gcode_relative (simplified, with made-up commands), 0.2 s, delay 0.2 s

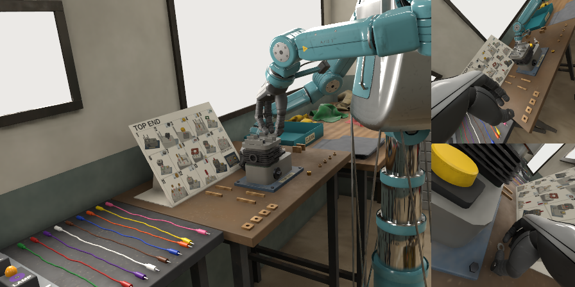R 488 -220 -4, 0 1 -100, 71 70 1, 11, tips 17 28 106, 17 65 108, 7 43 74. L 390 269 275, 0 0 -100, -57 82 0, 18, tips 15 -30 124, 21 -63 126, 4 -63 126. Base. Camera 389 1170 498, 16 -95 -26, -99 -13 -10

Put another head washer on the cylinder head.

T1 G91 G1 X-0.3 Y-0.4 Z-0.1 A0.0 B0.0 C0.0 S4.7
T1 M100 (index) 0.3 -1.8 -0.1
T2 G91 G1 X0.0 Y0.0 Z0.0 A0.0 B0.0 C0.0 S18.6
